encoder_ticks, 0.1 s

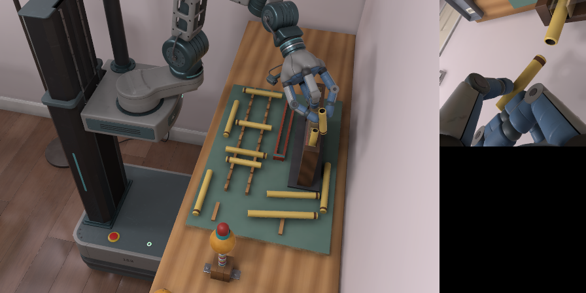R joints -33 51 1 103 31 21 -62, 620 -220 1133, 50 -67 -54, 86 43 28, 12, tips 0 -12 158, -23 0 94, 0 19 158, 17 0 122. Torso joints 534. Base. Camera 552 -1054 1877, -14 67 -73, 98 21 1
1674,2626,2058,3225,2404,2283,1341,12,0,-12,158,-23,0,94,0,19,158,17,0,122,534,0,0,2048

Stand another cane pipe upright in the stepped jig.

1601,2602,2068,3272,2511,2196,1263,0,0,-5,154,-23,0,98,0,8,152,24,0,109,534,0,0,2048
